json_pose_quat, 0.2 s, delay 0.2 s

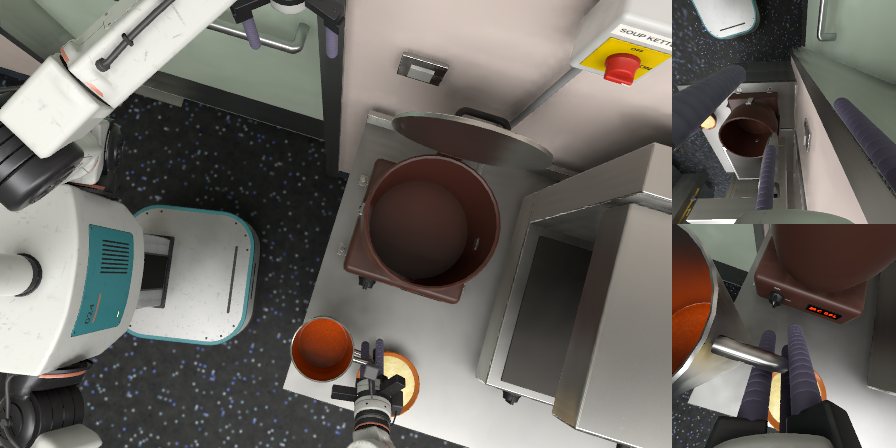R 652 -85 183, 0 71 -70, 55 58 59, 19. L 456 416 524, 0 0 -100, 0 100 0, 116. Camera 552 52 1248, -1 10 -99, 99 11 1
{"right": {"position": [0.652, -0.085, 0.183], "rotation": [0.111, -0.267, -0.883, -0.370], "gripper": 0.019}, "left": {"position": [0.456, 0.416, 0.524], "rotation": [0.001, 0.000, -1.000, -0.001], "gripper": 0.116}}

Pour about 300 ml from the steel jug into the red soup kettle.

{"right": {"position": [0.702, -0.065, 0.252], "rotation": [0.118, -0.272, -0.881, -0.367], "gripper": 0.000}, "left": {"position": [0.456, 0.417, 0.524], "rotation": [0.000, 0.000, -1.000, 0.000]}}
